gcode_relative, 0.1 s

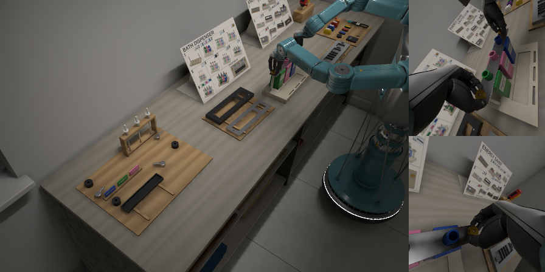R 593 -111 155, 0 0 -100, 52 -86 0, 22, tips 15 28 124, 25 65 126, 6 65 125. L 645 133 154, -1 1 -100, -62 79 1, 21, tips 14 -29 124, 25 -65 125, 6 -65 125. Base. Camera 378 1563 1139, 29 -64 -72, -91 -42 1

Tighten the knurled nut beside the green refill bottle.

T1 G91 G1 X0.6 Y0.6 Z0.0 A0.4 B0.2 C7.9 S27.1
T1 M100 (thumb) 0.0 -1.3 0.0
T1 M100 (index) -0.2 2.6 0.0
T1 M100 (middle) 0.1 3.3 -0.9
T2 G91 G1 X0.3 Y-0.6 Z0.0 A-0.1 B0.0 C8.6 S24.8
T2 M100 (thumb) -0.1 1.2 0.0
T2 M100 (index) 0.2 -2.2 0.0
T2 M100 (middle) -0.1 -1.5 0.1
